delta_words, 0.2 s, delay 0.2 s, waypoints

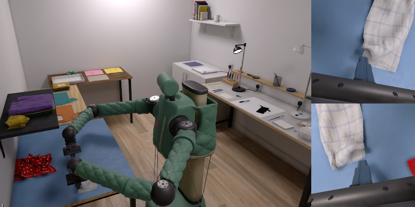R -542 1024 1355, 13 95 -28, -91 0 -41, 0. L -456 1025 1138, -13 95 29, 91 0 41, 0. Base. Camera 1065, 0 40 92, 100 0 0

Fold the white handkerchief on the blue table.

R right 2 down 4 near 4 tipnear 1 tipright 1 L left 2 down 4 away 7 tipaway 2 tipleft 1 B500501500
